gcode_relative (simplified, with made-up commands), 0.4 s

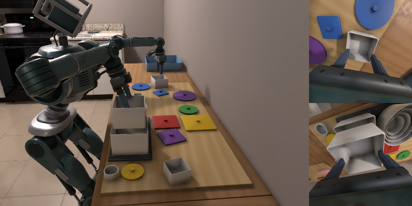R 360 -183 240, 29 6 -96, -15 99 1, 100. L 407 602 128, 0 0 -100, -42 91 0, 63. Base. Camera 570 -1016 625, -11 90 -42, 99 12 0

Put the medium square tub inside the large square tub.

T1 G91 G1 X-0.8 Y0.2 Z-62.1 A0.0 B0.0 C0.0 S103.6
T2 G91 G1 X0.3 Y0.1 Z-42.7 A-0.1 B0.0 C0.5 S63.3
